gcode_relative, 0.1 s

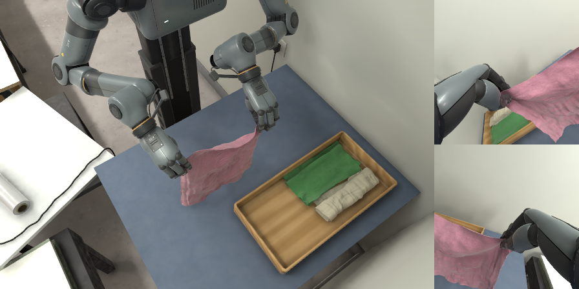R 478 -231 1141, 29 30 -91, 96 -12 27, 0, tips 16 41 124, 24 51 125, 6 49 125, -13 48 121. L 481 14 1140, 28 -1 -96, -96 3 -28, 0, tips 16 -45 121, 24 -54 124, 6 -55 124, -13 -51 121. Base. Camera 863 -362 1938, -43 26 -87, 54 84 -1

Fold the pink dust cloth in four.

G4 P0
